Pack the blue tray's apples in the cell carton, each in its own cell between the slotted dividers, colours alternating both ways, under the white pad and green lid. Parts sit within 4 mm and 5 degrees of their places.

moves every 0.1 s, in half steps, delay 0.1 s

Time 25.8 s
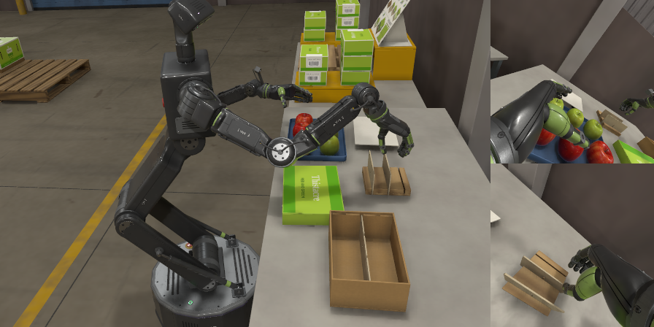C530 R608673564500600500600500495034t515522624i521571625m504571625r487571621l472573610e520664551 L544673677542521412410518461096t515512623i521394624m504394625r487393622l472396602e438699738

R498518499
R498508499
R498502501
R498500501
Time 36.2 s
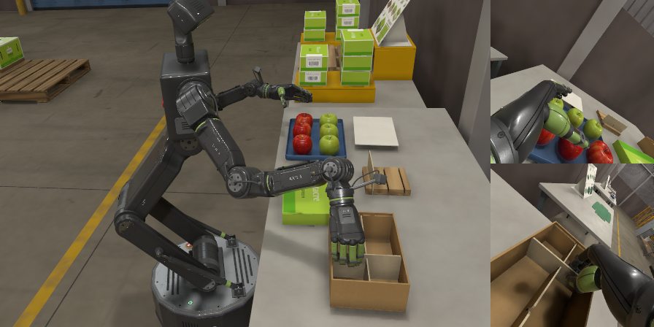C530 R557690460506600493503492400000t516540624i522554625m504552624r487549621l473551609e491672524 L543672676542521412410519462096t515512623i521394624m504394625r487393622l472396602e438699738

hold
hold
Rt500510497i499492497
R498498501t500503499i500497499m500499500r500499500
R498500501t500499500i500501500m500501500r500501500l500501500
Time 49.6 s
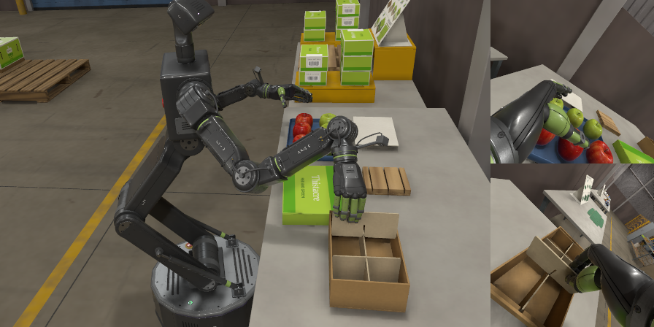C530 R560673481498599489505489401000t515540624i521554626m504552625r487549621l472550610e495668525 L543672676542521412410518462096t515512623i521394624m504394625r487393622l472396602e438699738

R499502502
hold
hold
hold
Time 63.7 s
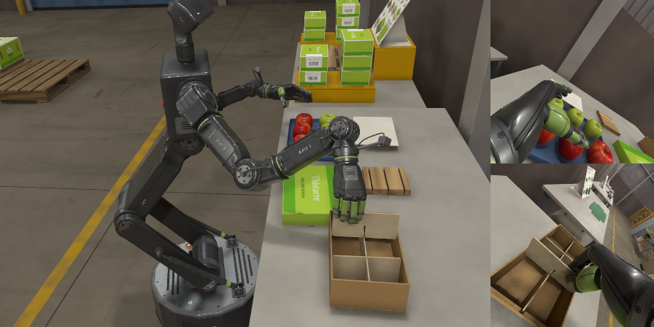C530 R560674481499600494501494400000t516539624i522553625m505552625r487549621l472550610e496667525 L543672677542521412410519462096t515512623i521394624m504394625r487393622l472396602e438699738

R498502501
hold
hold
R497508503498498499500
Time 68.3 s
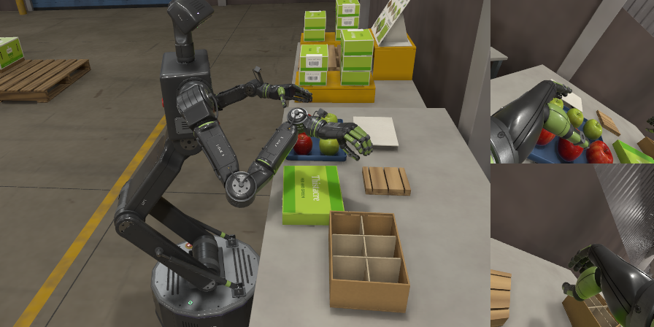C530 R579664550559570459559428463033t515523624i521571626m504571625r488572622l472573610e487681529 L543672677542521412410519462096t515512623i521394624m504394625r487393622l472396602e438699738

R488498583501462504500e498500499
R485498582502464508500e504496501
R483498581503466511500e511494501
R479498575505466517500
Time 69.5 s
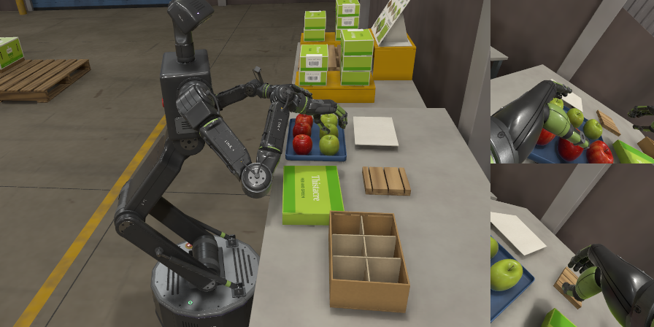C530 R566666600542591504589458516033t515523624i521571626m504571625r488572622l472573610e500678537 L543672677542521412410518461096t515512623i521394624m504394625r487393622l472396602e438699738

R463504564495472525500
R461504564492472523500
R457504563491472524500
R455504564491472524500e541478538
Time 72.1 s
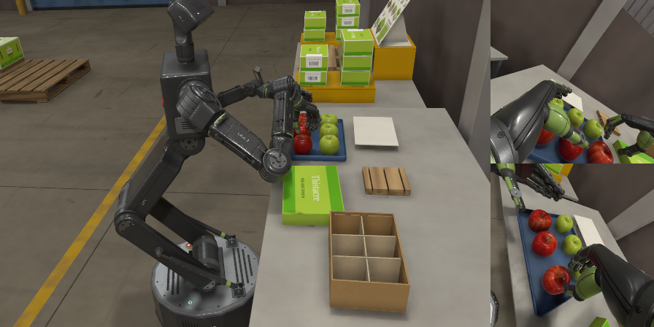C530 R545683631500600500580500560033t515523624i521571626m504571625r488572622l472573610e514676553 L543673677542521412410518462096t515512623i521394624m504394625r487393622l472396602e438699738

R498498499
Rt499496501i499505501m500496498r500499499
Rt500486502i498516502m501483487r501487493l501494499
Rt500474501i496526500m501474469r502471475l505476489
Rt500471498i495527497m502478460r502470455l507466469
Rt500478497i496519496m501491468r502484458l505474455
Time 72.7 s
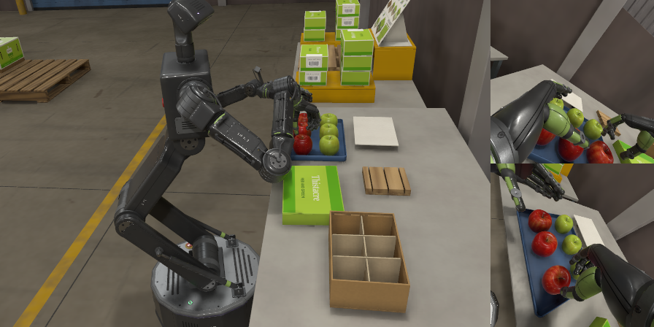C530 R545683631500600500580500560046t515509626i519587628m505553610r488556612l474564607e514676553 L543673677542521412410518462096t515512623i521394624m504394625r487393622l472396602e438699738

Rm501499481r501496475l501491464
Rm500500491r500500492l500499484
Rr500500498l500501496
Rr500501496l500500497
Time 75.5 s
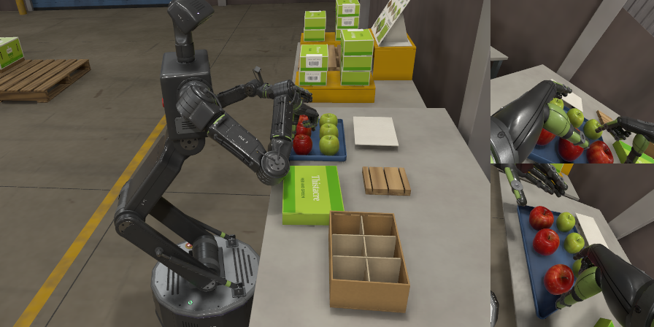C530 R545688631500600500580500560060t515495625i515597626m506543574r490540566l478539559e512678553 L543673677542521412410518462096t515512623i521394624m504394625r487393622l472396602e438699738

R498538501t500500499i500502499
R500534500m500500501
R499520498r500500501
hold
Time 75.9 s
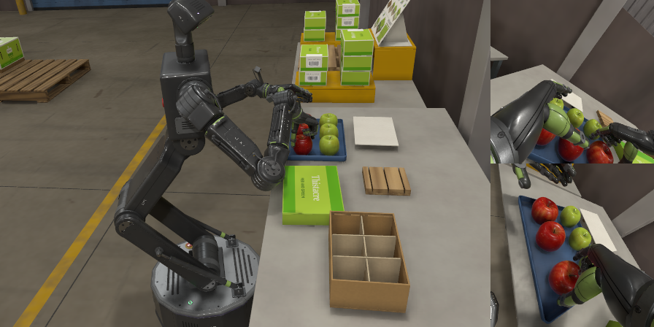C530 R545696631500600500580500560058t515497625i515597625m506543574r490540566l478539559e508682551 L543673677542521412410518462096t515512623i521394624m504394625r487393622l472396602e438699738

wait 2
R498498501t500505500i500494500
hold
Rt500505500i500494500
Rt500505500i500494500
Rt500505500i500494500
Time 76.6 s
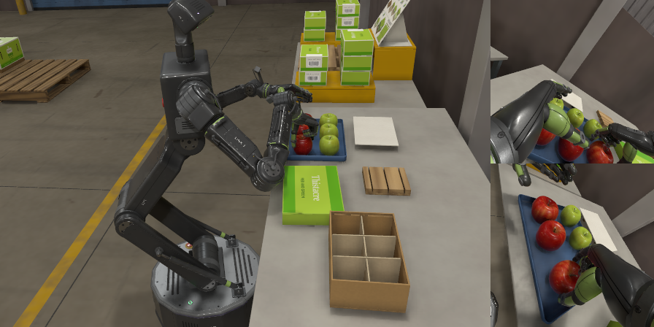C530 R545696631500600500580500560051t515501624i515592625m506543575r490540566l478539559e508682551 L543673677542521412410518462096t515512623i521394624m504394625r487393622l472396602e438699738

Rt500505500i500494500
Rt500499500i500494500
Rt500504500i500495500m500500499r500500499
Rt500511500i500489500m500500497r500500497l500501498
R498498499t500520499i501484499l501500497
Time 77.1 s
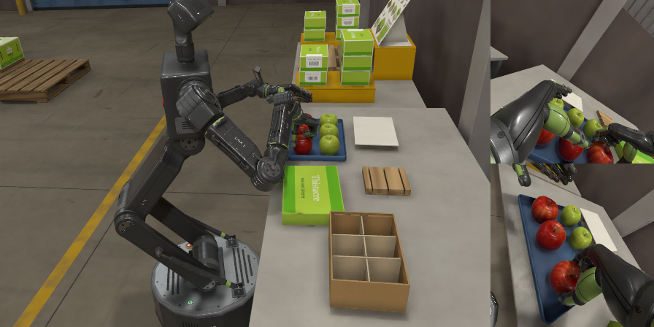C530 R545696631500600500580500560046t515504624i515585625m506543574r490540566l478539559e508682551 L543673677542521412410518462096t515512623i521394624m504394625r487393622l472396602e438699738

R498484499t501520499i502483499m500500497r500500497l501501497
R498458499500498500500t501520499i502482499m500500497r500500497l501501497
R498426501m500500497r500500497
R499402498i501481498m501500497r500500497l500500498
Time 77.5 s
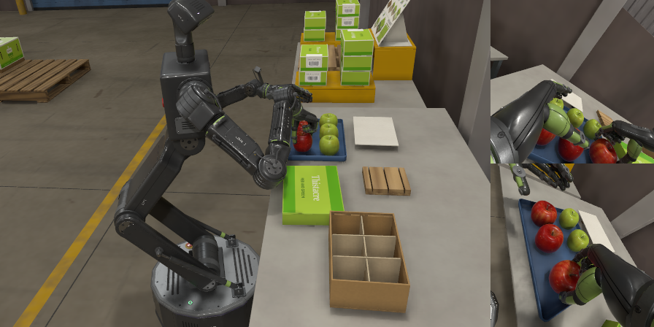C530 R545690631500600500580500560043t515506624i516585625m506543570r490540562l479540555e509681552 L543673677542521412410518462096t515512623i521394624m504394625r487393622l472396602e438699738

R506398486503504497500m501500497r500500497l500500498
R519406465507510489500
R529428443511516482500m500500497r500501497l500501498
R537458430514520477500
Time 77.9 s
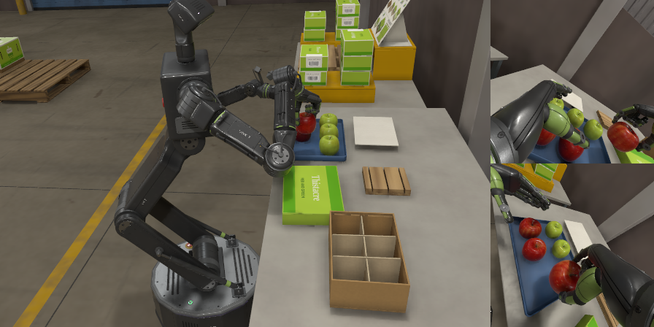C530 R548670626506600503583493556043t515506624i515584625m507543567r490540559l479540553e517671553 L543673677542521412410518461096t515512623i521394624m504394625r487393622l472396602e438699738

R541478423513522475500
R541486421513522473500m500501498r499501499l500501499
R537488424513522473500
R536490424512524471500
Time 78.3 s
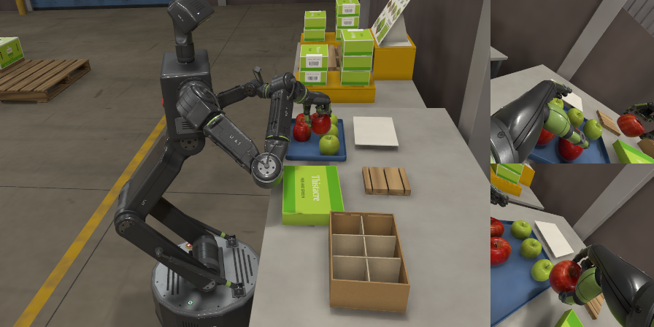C530 R558665610526596511587471540043t515506624i515584625m507544564r490541557l478541551e507672539 L543672677542521412410518462096t515512623i521394624m504394625r487393622l472396602e438699738

R533490423510524472500t502520499m500501499r500502499
R532492421508522472500
R529492424508522470500
R527492423505524469500
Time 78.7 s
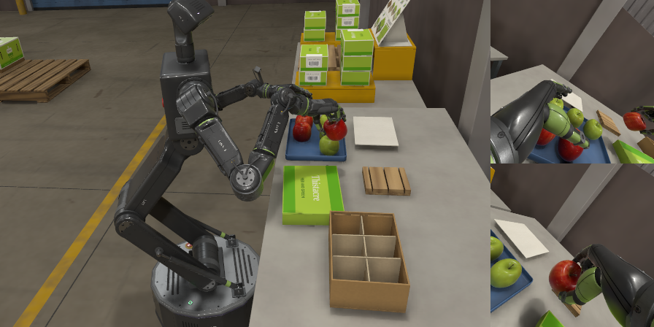C530 R567663593548587512584451522044t515506624i515584625m507545563r490543556l478542551e492674526 L543672677542521412410518462096t515512623i521394624m504394625r487393622l472396602e438699738

R526494421503524470500
R526496419504524472500
R524496413503526474500
R523494405500528479500
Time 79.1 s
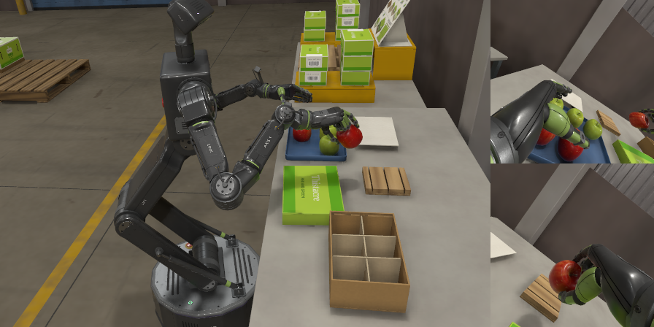C530 R574661575567574505573432506044t515506624i515584625m507545563r490543556l478542551e478676521 L543672677542521412410519462096t515512623i521394624m504394625r487393622l472396602e438699738

R524494401499530484500e469514501
R522496399499530490500e479508500
R520498400501530498500e491500497
R517496399502530506500
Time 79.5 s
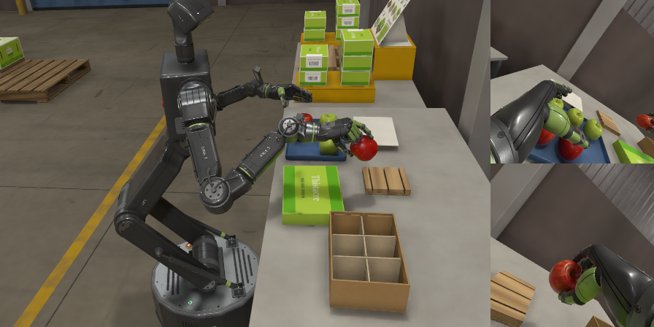C530 R579661552574566489566425491044t516506624i515584625m507545563r490543556l478542551e470679520 L543672677542521412410519462096t515512623i521394624m504394625r487393622l472396602e438699738

R513494400502530514500
R510494403506528519500
R508496408509526522500
R505496413511524524500
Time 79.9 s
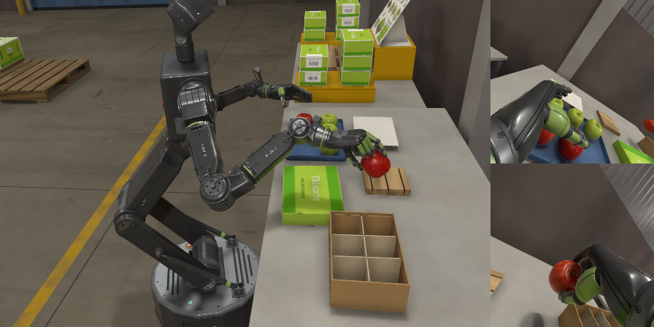C530 R583661529562575477570434473044t516506624i515584625m507545563r490543556l478542551e471675518 L543672676542521412410519462096t515512623i521394624m504394625r487393622l472396602e438699738

R502496418512524526500
R501496420512522526500
R499496421514522525500
R496498420516522524500
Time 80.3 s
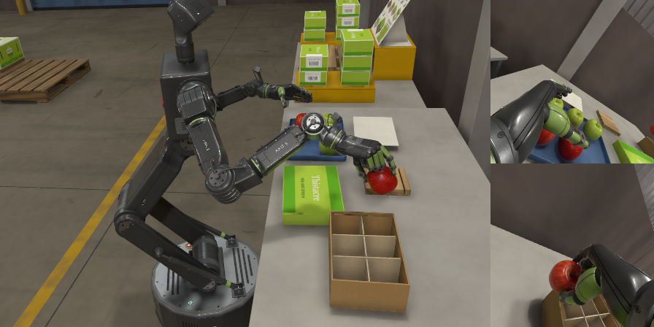C530 R583661509542588476575452455044t516506624i515584625m507545563r490543556l478542551e477666515 L543672676542521412410519462096t515512623i521394624m504394625r487393622l472396602e438699738

R494500418516522524500
R492502419518520524500
R490500419519520521500
R489502416519522521500
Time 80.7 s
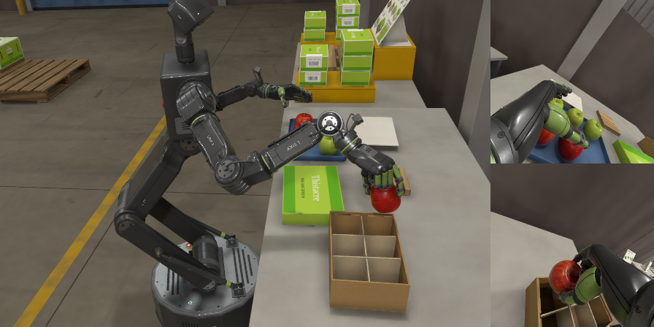C530 R581663490520596483573474437044t516506624i515584625m507545563r490543556l478542551e484659515 L543672676542521412410519462096t515512623i521394624m504394625r487393622l472396602e438699738

R487504416519522521500
R487504416518522519500
R488510433515518514500
R490522459509510510500
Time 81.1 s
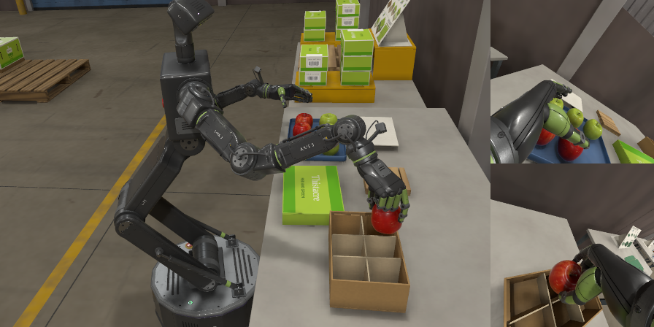C530 R578665471503600497563496423044t516506624i515584625m507545563r490543556l478542551e495651518 L543672676542521412410518461096t515512623i521394624m504394625r487393622l472396602e438699738

R494524481504506505500
R496516495
R498508501
hold
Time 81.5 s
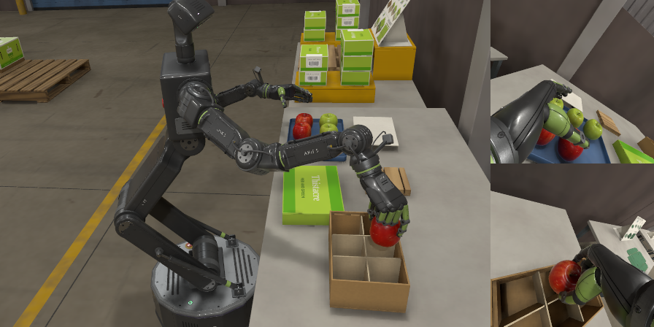C530 R576670467499600501560501420044t516506624i515584625m507545563r490543556l478542551e499648520 L543672676542521412410518462096t515512623i521394624m504394625r487393622l472396602e438699738

hold
R499496502
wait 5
R495494504
hold
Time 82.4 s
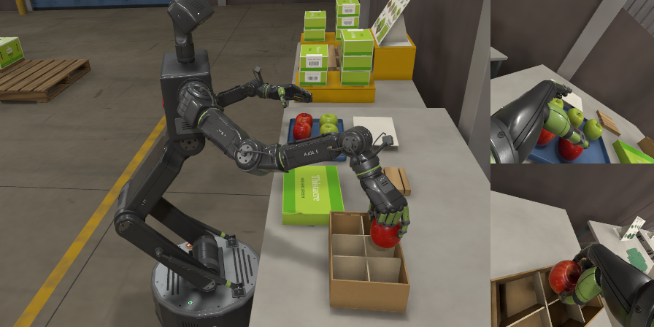C530 R577671467500600500560500420044t516506624i515584625m507545563r490543556l478542551e499649520 L543672676542521412410518462096t515512623i521394624m504394625r487393622l472396602e438699738

R497494503
hold
hold
R496506499
R495518497
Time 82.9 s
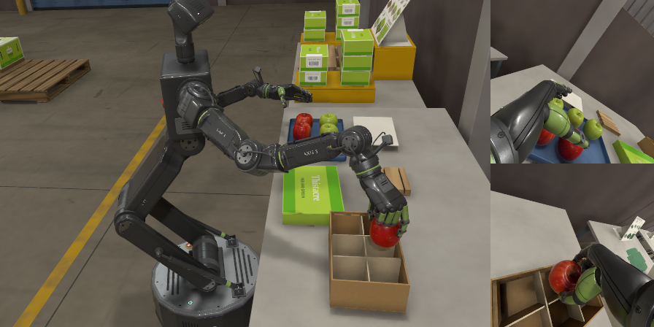C530 R577671467500600500560500420044t516506624i515584625m507545563r490543556l478542551e499649520 L543672676542521412410518462096t515512623i521394624m504394625r487393622l472396602e438699738

R498526499499502498500
R498526501t500520499
R497526503
R497522503
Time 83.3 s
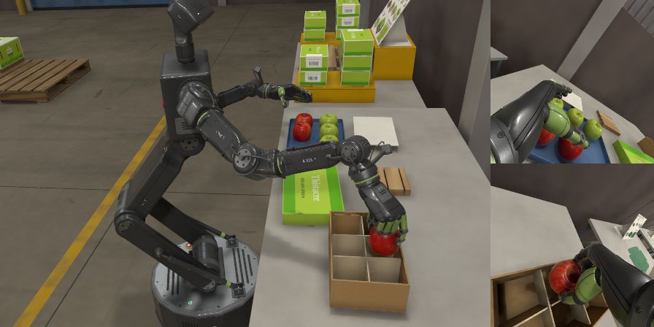C530 R576677467500600500560500420044t515506624i515584625m507545563r490543556l478542551e497652520 L543672676542521412410518462096t515512623i521394624m504394625r487393622l472396602e438699738

R496514501
R498506501
hold
hold
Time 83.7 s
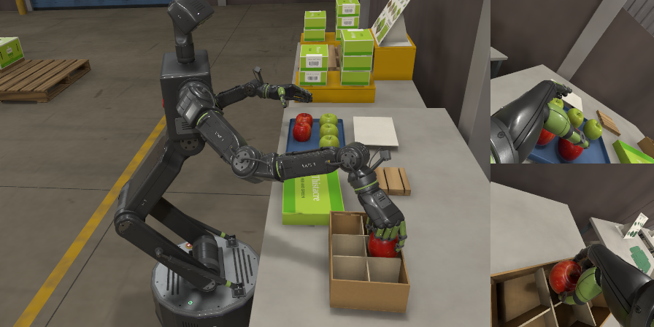C530 R576681467500600500560500420044t515506624i515584625m507545563r490543556l478542551e496654520 L543672676542521412410518462096t515512623i521394624m504394625r487393622l472396602e438699738

hold
R497504505
R497514505501500502500
R497524505
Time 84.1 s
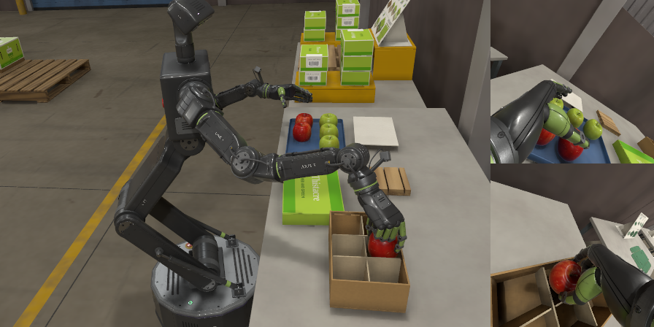C530 R576682467500600500560500420044t515506624i515584625m507545563r490543556l478542551e496655520 L543672676542521412410518462096t515512623i521394624m504394625r487393622l472396602e438699738

R497532503
R499534502
R498532501
R499524502
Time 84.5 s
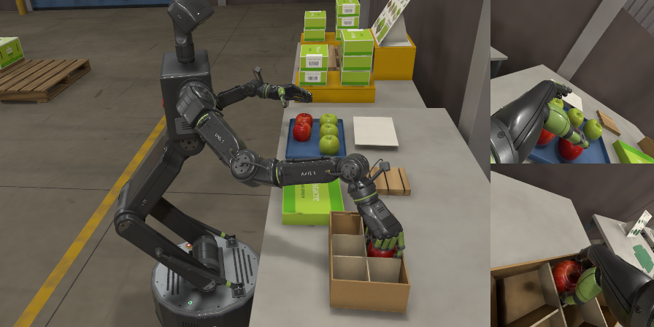C530 R577690467499600500560501420044t515506624i515584625m507545563r490543556l478542551e495657520 L543672676542521412410518462096t515512623i521394624m504394625r487393622l472396602e438699738

R497516503
R497510503
hold
hold
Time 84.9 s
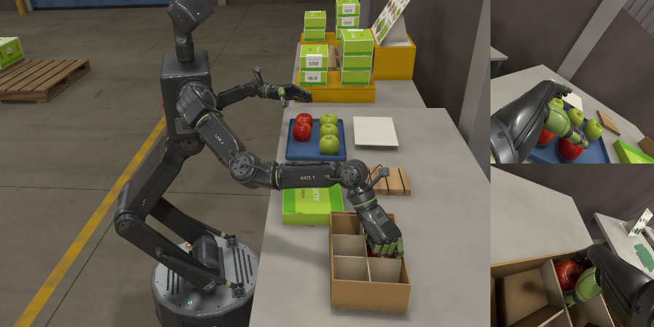C530 R576693467500600500560500420044t516506625i515584625m507545563r490543556l478542551e494659520 L543672677542521412410518462096t515512623i521394624m504394625r487393622l472396602e438699738

hold
R498500501t500510500i501491500
Rt500499500i500499500
R499492502t500498500i500501500
R499480502i500501500
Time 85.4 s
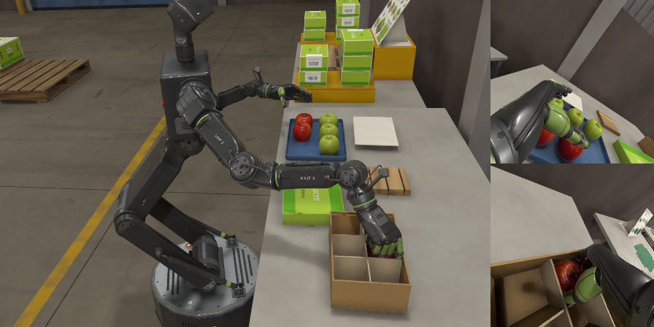C530 R576694467500600500560500420045t517505625i514586625m507545563r490543556l478542551e494659520 L543672677542521412410519462096t515512623i521394624m504394625r487393622l472396602e438699738

R498460501
R498442501t499500500i500502500m500500501
R499424504t499502500m500499505r500499502l500500502
R500408506m500499506r500498506l500499504
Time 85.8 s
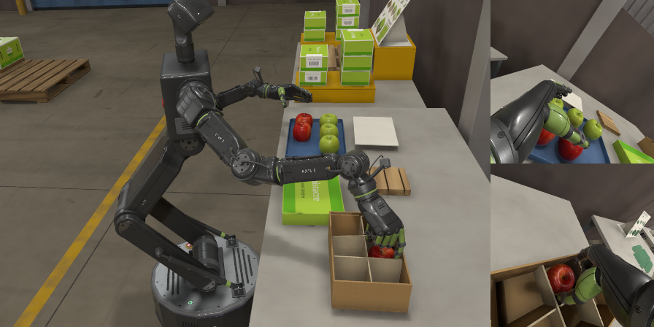C530 R576684467499600500560500420047t516504625i514587625m507545563r490543556l478542551e495656520 L543672676542521412410519462096t515512623i521394624m504394625r487393622l472396602e438699738

R501412523494494495500m500500506r500498504l501497505
R503434558486488488500m500500506r500497504l501498505e464510479
R505460584482482482500i501500500m500499505r500498504l500500503
R506478596480480481500l500500503
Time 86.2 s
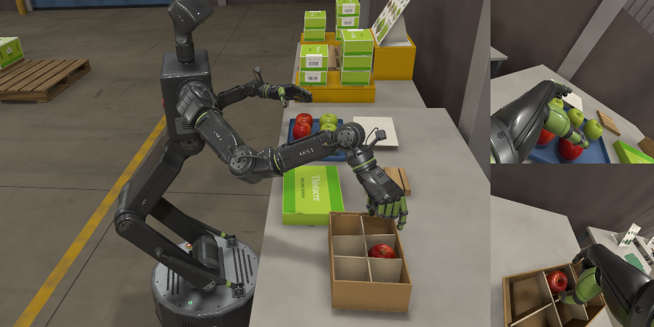C530 R578668476506600493564491424045t516506625i514587625m507544571r490540562l479539557e494653518 L543672677542521412410518462096t515512623i521394624m504394625r487393622l472396602e438699738

R506486601479478479500t499500500
R507490605481478479500r500501502
R504492603483478478500m500500501
R502494602484478476500
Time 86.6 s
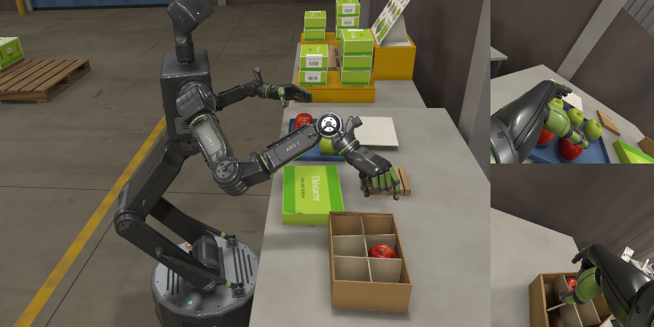C530 R580666498524595480573469439044t515506625i515587625m507543573r490540565l478539559e483660515 L543672677542521412410518462096t515512623i521394624m504394625r487393622l472396602e438699738

R501494600484478476500
R499496599484478476500e475524501
R498496597484478476500
R496496597486478473500
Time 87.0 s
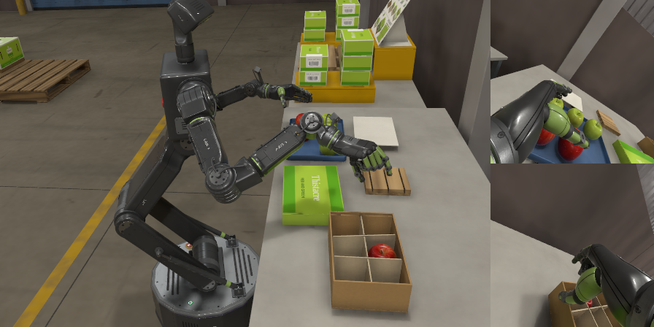C530 R581665520545585474574448457044t515506625i515587625m507543574r490540566l478539559e477666514 L543672676542521412410518462096t515512623i521394624m504394625r487393622l472396602e438699738

R495496600488476474500
R492498603491476476500
R490500603491476478500
R490500605495474483500e500532521
